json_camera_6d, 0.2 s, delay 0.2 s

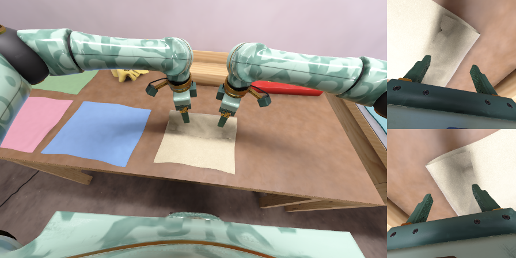R 111 -55 501, -5 46 89, -35 82 -45, 83. L -29 -71 512, 7 48 88, -9 -87 48, 83. Base. Camera 479, 0 -54 -84
{"right": {"position": [0.111, -0.055, 0.501], "rotation": [0.936, 0.332, -0.120, -0.349, 0.823, -0.449], "gripper": 0.083}, "left": {"position": [-0.029, -0.071, 0.512], "rotation": [-0.993, 0.119, 0.019, -0.095, -0.871, 0.482], "gripper": 0.083}, "base": [0.000, 0.000, 0.000]}

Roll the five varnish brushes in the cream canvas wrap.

{"right": {"position": [0.112, -0.062, 0.508], "rotation": [0.990, 0.115, -0.081, -0.140, 0.838, -0.528], "gripper": 0.092}, "left": {"position": [-0.028, -0.078, 0.518], "rotation": [-0.993, -0.101, 0.065, 0.119, -0.836, 0.536], "gripper": 0.092}, "base": [0.000, 0.000, 0.000]}
